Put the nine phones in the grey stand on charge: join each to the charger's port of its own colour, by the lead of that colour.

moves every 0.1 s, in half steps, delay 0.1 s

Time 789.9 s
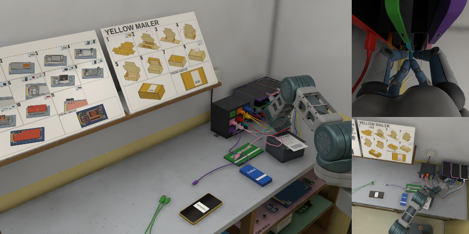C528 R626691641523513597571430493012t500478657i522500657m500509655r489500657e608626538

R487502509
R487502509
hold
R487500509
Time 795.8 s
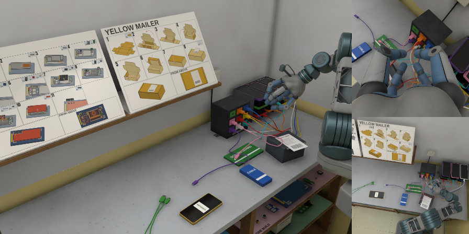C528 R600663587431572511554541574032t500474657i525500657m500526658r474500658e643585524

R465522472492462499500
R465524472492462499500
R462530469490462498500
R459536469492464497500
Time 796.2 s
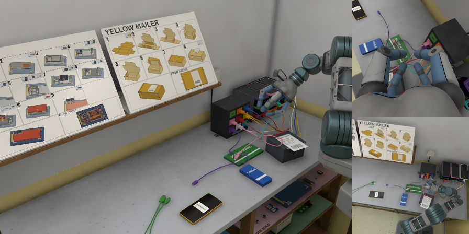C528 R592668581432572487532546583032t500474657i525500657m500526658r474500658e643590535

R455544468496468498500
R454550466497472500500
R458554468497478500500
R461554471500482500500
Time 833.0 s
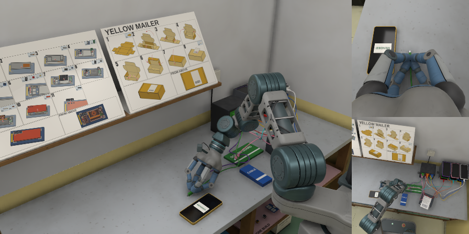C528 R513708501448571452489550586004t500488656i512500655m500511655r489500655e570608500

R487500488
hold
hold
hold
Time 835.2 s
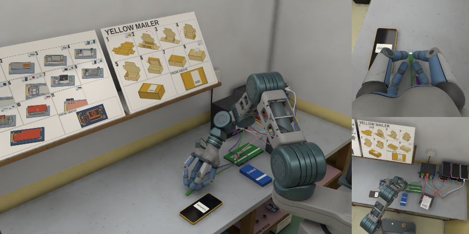C528 R513704503451571449483550585021t500480658i520500657m500520658r479500657e569608501

R498508504500496500500t500506497i490500496m500490496r509500496
R498514504500492500500t500501500i499500500m500499500r502500500
R494516500t500499501
R492514494
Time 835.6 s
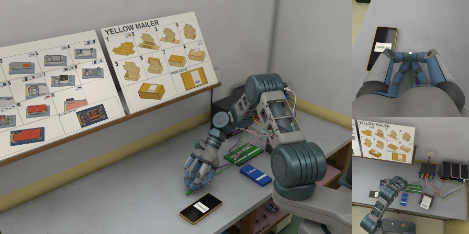C528 R513706503453571447481550584009t500486656i513500656m500514656r485500655e568610502

R492512491t500498500
R495512494
R497512497
Rm500503502r497500502
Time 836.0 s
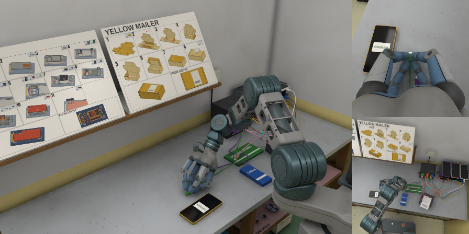C528 R512708502453571447480550584013t500483657i516500657m500514656r485500656e567612503

Rm500505502
Rm500506503r494500503
Rm500507503
Rm500508504r492500504
Rt500491500i510500500m500488496r513500496
Rr512500496
hold
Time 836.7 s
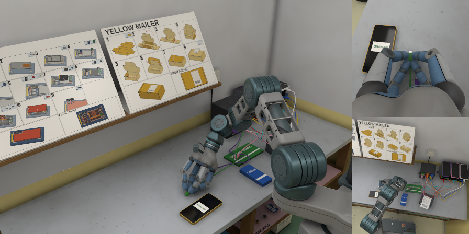C528 R511709502453571447480550584015t500476657i523500657m500510655r490500656e567612503

Rm500492497r507500497
Rr507500497
Rm500493497
Rr506499498
Rm501494497r505499498
Rm501494498r505499498
Rm501495498r505499498
Rm501495498r504499498
Rm501496498r504499498
Rm502496498r503498499
Rm500484491r516500491
Rm500481488r519500488
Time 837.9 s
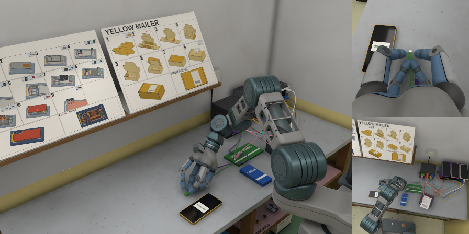C528 R512709503453571447480550584017t500474657i526500657m500510656r490500656e567612503

hold
hold
hold
Rm500482489
Rr517500489
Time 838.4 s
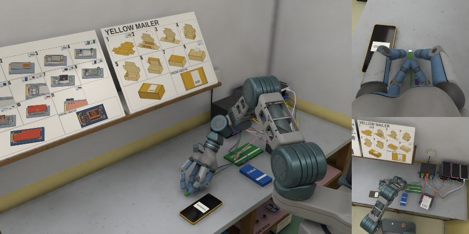C528 R511709502453571447480550584017t500474657i526500657m500509656r491500656e567612503

hold
Rm500483489
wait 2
R500500497
R499496499
R499490499
R500488500
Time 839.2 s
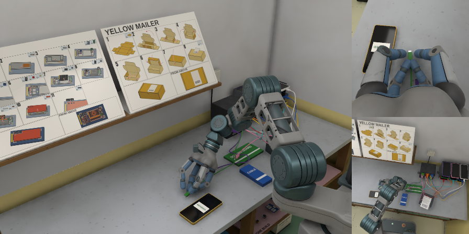C528 R511708502453571447480550584017t500474657i526500657m500509656r491500656e567612502

R500490500m500482488
R500492500r518500488
hold
hold
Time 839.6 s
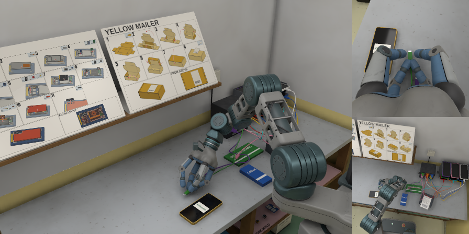C528 R511706502453571447480550584017t500474657i526500657m500509656r491500656e567610502

hold
R502476506
R508450512500502500500
R517430519500510500500
R524422524499520501500
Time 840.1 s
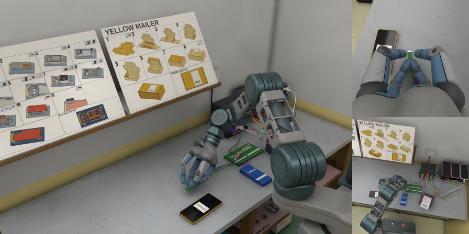C528 R512701504453571447481550585017t500474657i526500657m500509656r491500656e568607501

R534414529499528501500
R540410534499534501500
R542408535499536501500
R540408536499536501500
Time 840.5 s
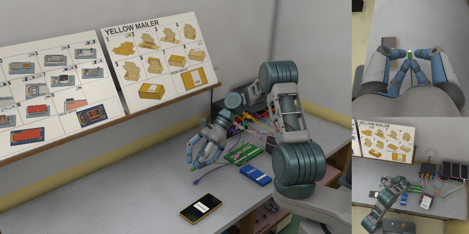C528 R518683510443571458498550587017t500474657i526500657m500509656r491500656e578595494

R540412536499536501500
R542418535499538501500
R542428532499538501500
R541436531499536501500
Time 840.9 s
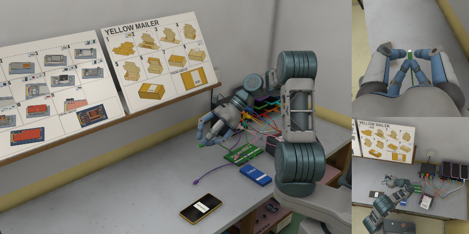C528 R527664518433570475521550584017t500474657i526500657m500509656r491500656e586585484

R541444531499536501500
R541450531500538503500
R541452531501538501500
R541452531500536500500
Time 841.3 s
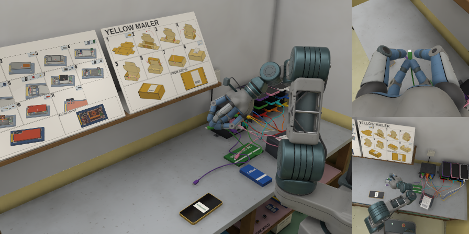C528 R536652525428569494543551574017t500474657i526500657m500509656r491500656e590579473

R541452531500536500500
R541452531500538500500
R539452529500538500500
R538452531501538501500
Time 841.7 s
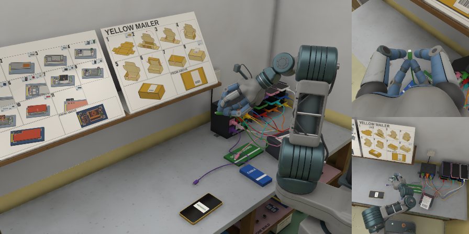C528 R545641532429569514562551560017t500474657i526500657m500509656r491500656e590576464

R536454529501536501500
R534458526500532500500
R526468520500524500500
R518480514501516501500
